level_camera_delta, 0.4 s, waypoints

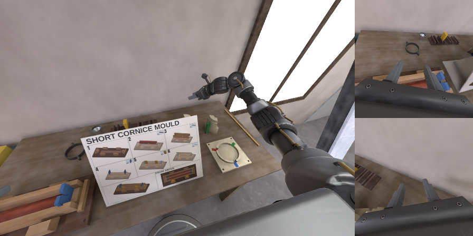R 100 441 668, -64 62 46, 58 -1 81, 46. L -559 407 106, 4 56 83, 100 0 -5, 54. Base. Camera 590, 0 69 72, 100 0 0

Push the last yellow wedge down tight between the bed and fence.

R500500500500500500500 L565516643502554500500 B500500500
